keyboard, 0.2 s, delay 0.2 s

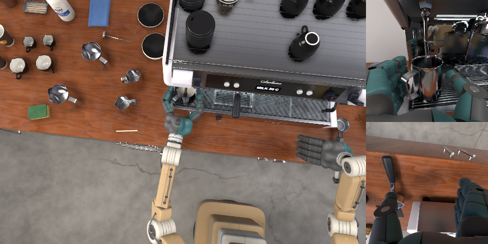R 630 1223 87, 1 94 33, -100 0 2, 156, tips 0 -96 181, 43 93 184, 14 93 184, -14 93 184, -43 93 184. L 2 1106 300, 21 8 97, 98 0 -21, 104, tips 0 67 181, 43 -64 184, 14 -64 184, -14 -64 184, -43 -64 184. Camera 1335, -1 99 17, 100 1 0

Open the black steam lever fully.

R> s1 L> a13 r34 s21 k1 q1 x15 thumb 0 -10 0 index 0 10 0 middle 0 10 0 ring 0 10 0 little 0 11 0
